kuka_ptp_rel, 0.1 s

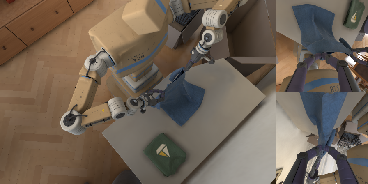R joints 104 59 -85 133 -42 16 -14, 336 -97 987, 11 79 -60, -96 -8 -27, 0, tips 0 -5 147, 0 8 148. L joints 130 29 -89 115 -68 36 -62, 324 88 1022, 0 -37 -93, 31 -89 35, 0, tips 0 7 147, 0 -9 148. Torso joints 390. Base. Camera 464 -358 1941, -22 17 -96, 65 76 -2

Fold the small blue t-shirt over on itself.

R: PTP_REL {A1 1.20, A2 -0.77, A3 0.93, A4 -2.38, A5 -1.06, A6 2.44, A7 2.91}
L: PTP_REL {A1 0.78, A2 0.41, A3 0.40, A4 -1.81, A5 -0.32, A6 0.38, A7 -0.48}
